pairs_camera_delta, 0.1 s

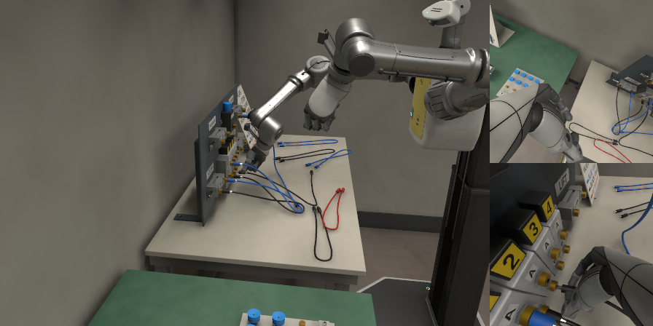R -9 41 1730, -55 83 3, 15 6 99, 1, tips 18 39 122, 20 62 124, 7 49 68, -11 47 60. L 194 -110 1069, 24 35 90, 66 -74 11, 12, tips 16 -30 122, 18 -71 123, 6 -47 80, -11 -43 71. Base. Camera 759, 0 -93 -37

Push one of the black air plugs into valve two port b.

R: position x=-4 y=+0 z=+0 rotation rx=+0.0 ry=+0.0 rz=+0.0 grip=-1 thumb thumb_x=+1 thumb_y=+14 thumb_z=-5 index index_x=+2 index_y=-13 index_z=-6 middle middle_x=+0 middle_y=+0 middle_z=+0 ring ring_x=+0 ring_y=+0 ring_z=+0 | L: position x=+0 y=+0 z=+0 grip=+1 thumb thumb_x=+0 thumb_y=+0 thumb_z=+0 index index_x=+0 index_y=+0 index_z=+0 middle middle_x=+0 middle_y=+0 middle_z=+0 ring ring_x=+0 ring_y=+0 ring_z=+0 | base forward=+0 left=+0 turn_left=+0.0
